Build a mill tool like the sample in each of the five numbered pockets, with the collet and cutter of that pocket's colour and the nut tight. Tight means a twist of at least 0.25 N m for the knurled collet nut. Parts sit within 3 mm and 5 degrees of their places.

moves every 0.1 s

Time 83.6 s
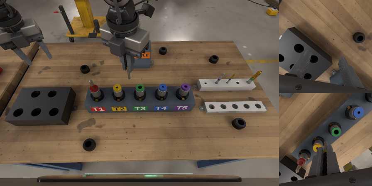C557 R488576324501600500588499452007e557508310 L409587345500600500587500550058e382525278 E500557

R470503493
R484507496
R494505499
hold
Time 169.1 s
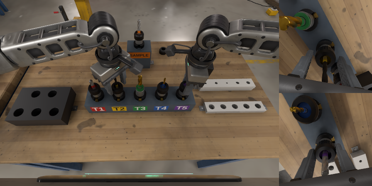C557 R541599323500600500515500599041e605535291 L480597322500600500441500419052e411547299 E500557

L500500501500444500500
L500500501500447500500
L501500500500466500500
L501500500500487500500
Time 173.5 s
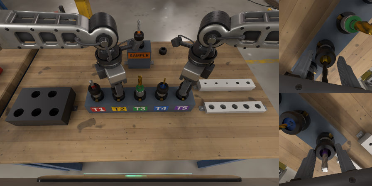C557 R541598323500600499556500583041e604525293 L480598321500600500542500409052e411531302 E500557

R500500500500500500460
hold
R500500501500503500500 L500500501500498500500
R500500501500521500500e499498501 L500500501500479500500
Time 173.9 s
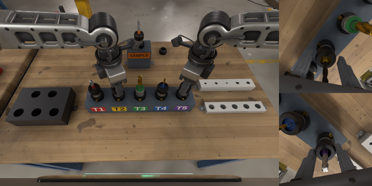C557 R541598323500600500557500582041e604526293 L480598322500600500543500410052e411531303 E500557

R500500500500542500500 L500500500500457500500e500501500
R500500500500553500500 L500501500500447500500
R500500501500555500500 L500500500500445500500
R500500501500555500500 L500500500500445500500
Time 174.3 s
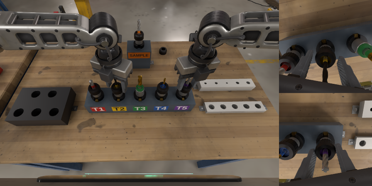C557 R541598323500600500597500524041e604526293 L480598322500600500592500461052e411533302 E500557

R500500501500556500500e500501500 L500500500500445500500
R500500501500556500500 L500500500500445500500
R500500501500555500500 L500500500500445499500
R500500500500555500500 L500500500500445500500e499503499
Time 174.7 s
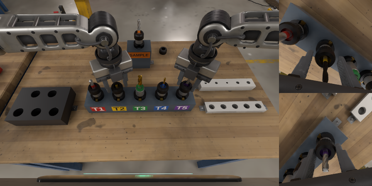C557 R541597323500600499583500445041e605526293 L480597322500600500591500542052e410535302 E500557

R500500500500556500500 L500501500500444500500
R500500500500556500500 L500500500500444500500
R501500501500555500500e500499500 L500500500500445500500
R501500500500555500500 L500500500500445500500
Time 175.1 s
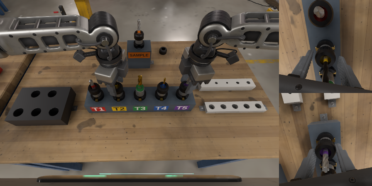C557 R541597323499600500504500400041e605527292 L480597321500600500520500598052e411537302 E500557

R500500500500556500500 L500500500500445500500
R500500500500556500500 L500500500500445500500e500503499
R500500500500555500500 L500501500500445500500
R500500500500555500500 L500500500500445500500
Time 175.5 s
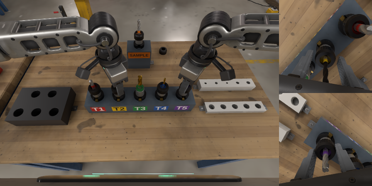C557 R541598323500600500436500423041e605529292 L480598322500600500449500586052e410539301 E500557

R501500500500555500500 L500500500500445500500
R501500500500555500500 L500500500500444500500
R500500500500556500500e500501500 L500500500500444500500
R500500500500556500500 L500500500500445501500
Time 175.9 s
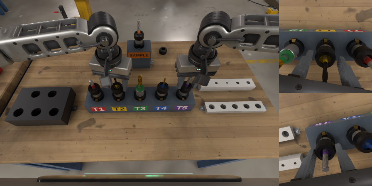C557 R541598323500600501400500506041e605530292 L479598321500600500400500510052e410542300 E500557

R500500500500555500500 L501500500500445501500
R500500500500555500500 L501500500500445500500
R500500500500556500500 L500500500500445500500
R500500500500556500500e500501500 L499500500500445500500
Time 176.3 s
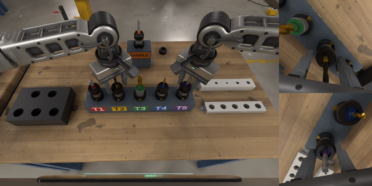C557 R541598323500600500437500578041e605532292 L480597322500600500426500433052e411546299 E500557

R500500500500555500500 L500501500500445500500e502505499
R500500500500555500500 L500500500500445500500
R500500500500553500500 L500500500500447500500
R500500500500535500500 L500500500500465500500
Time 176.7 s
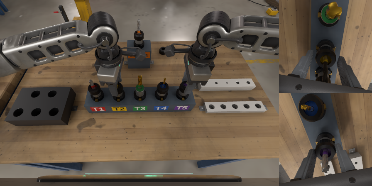C557 R541598323501600500510500600041e605533291 L480597322500600500494500400052e411549298 E500557

L500500500500487500500
hold
R500500501500500500511 L500500500500500500460
L500500500500500500460
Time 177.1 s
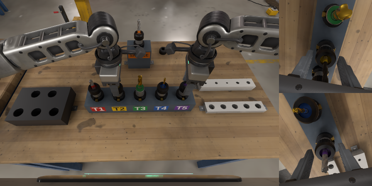C557 R541598323501600500515500599052e605533291 L480597321500600500500500400041e411549298 E500557

L500500500500501500460
L500500500500501500490
R500500500500497500500 L500500500500503500490
R500500500500479500500 L500500500500521500490
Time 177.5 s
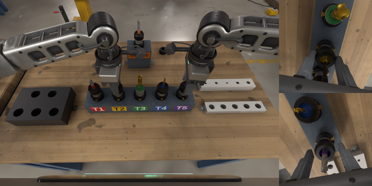C557 R541598323501600500509500600052e605533291 L480597321500600500494500400041e411549298 E500557

R500500500500458500500 L500500501500542500500
R500500500500447500500e500494501 L500500501500553500500
R500500500500445500500 L500500501500555500500
R500500500500445500500 L500500500500555500500
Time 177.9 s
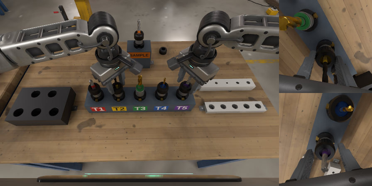C557 R541598323500600500436500577052e605532292 L480598321500600499425500434041e411546299 E500557

R500500499500445500500 L500500500500555500500
R500500500500445500500 L500500500500555500500
R500500500500445500500e501495500 L500500500500555500500
R500501500500444500500 L500500501500556500500
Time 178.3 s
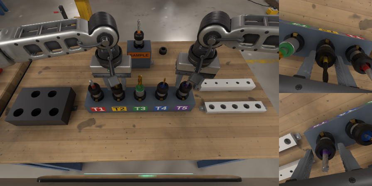C557 R541598323500600501400500505052e605531292 L480598321500600500401500511041e411543300 E500557

R500500500500444500500 L500500501500556500500
R500500500500445500500 L500500501500555500500
R500500500500445500500e499496501 L500500500500555500500
R500500500500445500500 L500500500501555500500
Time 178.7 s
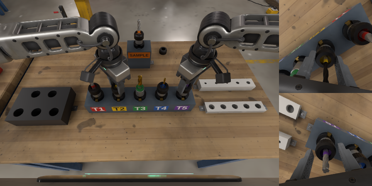C557 R541598323500600500429500429052e605529292 L480598321500600500441500581041e411540301 E500557

R500500500500445500500 L500500501500555500500
R500500500500445500500 L500500501500556500500
R500500501500445500500e499495501 L500500501500556500500e500491502
R500500501500445500500 L500500500500555500500
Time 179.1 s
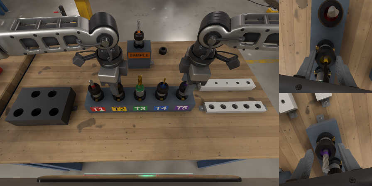C557 R541598323500600500505500400052e605528292 L480598322500600500520500598041e411537302 E500557

R500500500500444500500 L500500500500555500500
R500500500500444500500 L500500500500556500500
R500500500500445500500 L500500501500556500500
R500500500500445500500e499496501 L500500501500555500500
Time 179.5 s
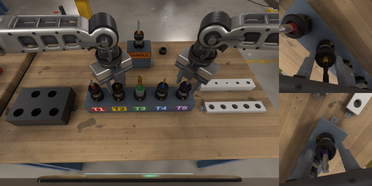C557 R541598323500600500577500437052e605527292 L480598322500600500586500550041e410535302 E500557

R500500500500445500500 L500500501500555500500
R500500500500445500500 L500500500500555500500
R500501500500445499500 L500500500500555500500
R500500500500445499500 L500500500500556500500
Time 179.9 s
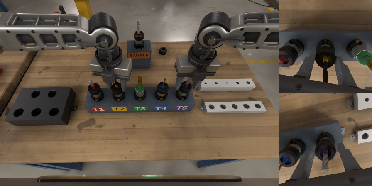C557 R541598323500600500599500514052e604526293 L480598321500600500596500470041e410533302 E500557

R500500500500445500500e499496501 L500500500500556500500
R500500500500444500500 L500500500500555500500
R500500500500447500500 L500500500500553500500
R500500500500466500500 L500500500500535500500
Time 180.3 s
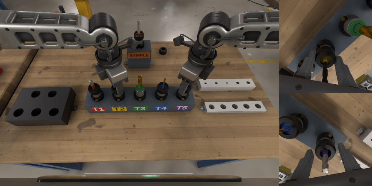C557 R541598323500600500560500580052e604525293 L480598321500600500547500412041e411532302 E500557

R500500501500487500500
L500500501500502500500
R500500500
hold
R500500500500500500460 L500500500500500500511
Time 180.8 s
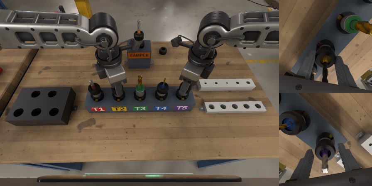C557 R541598323500600500556500583052e604525293 L480598322500600500542500409041e411531303 E500557

R500500500500500500460
R500500500500500500460
L500500500
hold
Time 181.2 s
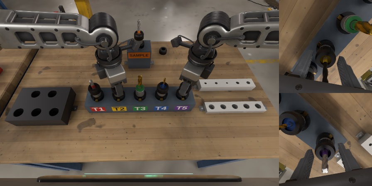C557 R541598323500600500556500583052e604525293 L480598321500600500542500409052e411531303 E500557

hold
R500500500500500500490
R500500500500500500490
R500500500500503500490 L500500500500497500500
R500500500500521500500 L500500500500480500500
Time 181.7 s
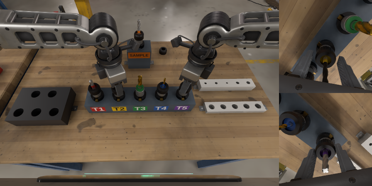C557 R541598323500600500556500583041e604525293 L480598322500600500543500410052e411531303 E500557

R500500500499542500500e499499501 L500500500500461500500e500500500
R500500500499553500500 L500500500500451500500
R500500500500555500500 L500500500500448500500
R500500500500556500500 L500500500500448500500
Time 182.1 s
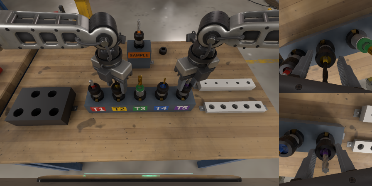C557 R541598323500600500597500524041e604525293 L480598322500600500590500457052e411532302 E500557

R500500500500556501500 L500501500500448500500
R500500500500555501500e501500499 L500500500500448500500
R500500500500555500500 L500500500500449500500
R500500500500555500500 L500500500500449500500
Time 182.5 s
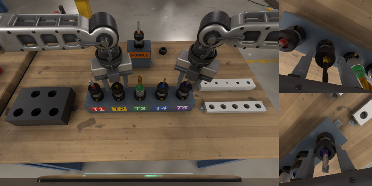C557 R541598323500600500583500444041e604526293 L480598322500600500594500533052e411534302 E500557

R500500500500555500500 L500500500500448500500
R500500501500556500500 L500500500500448500500
R500500501500556500500 L500500500500448500500e499503499
R500500500501555500500 L500500500500448500500
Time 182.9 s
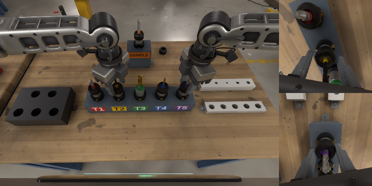C557 R541598323500600499514499401041e605528293 L480598322500600500544500590052e411536302 E500557

R500500500501555500500e501501499 L500500500500448500500
R500500501500556500500 L500501500500449500500
R500500501500556500500 L500500500500449500500
R500500500501555500500 L500500500500448500500
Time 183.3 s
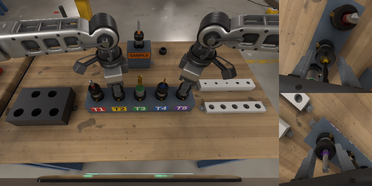C557 R541598323500600500436500423041e605529292 L480598322500600500468500595052e411539301 E500557

R500500500501555500500e500500500 L500500500500448500500
R500500501500555500500 L500500500500448500500e500504499
R500500501500555500500 L500500500500448500500
R500500500500556500500 L500500501500449500500
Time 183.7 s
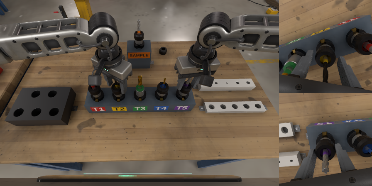C557 R541598323500600500400500495041e605530292 L480598322500600500410500544052e410541301 E500557

R500500500500556500500 L500501500500449501500
R500500500500555500500 L500500500500448501500
R500500500500555500500 L501500500500448500500
R500500501500556500500 L500500500500448500500
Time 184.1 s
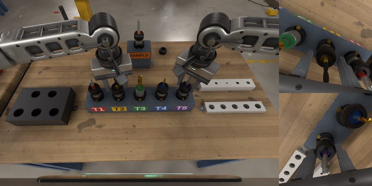C557 R541598323500600501429500570041e605532292 L480598322500600500405500469052e411545300 E500557

R500500501500556500500e500502500 L500500500500448500500
R500500500500555500500 L500500499500449500500
R500500500500553500500 L500500500500451500500
R500500500500535500500 L500500500500468500500
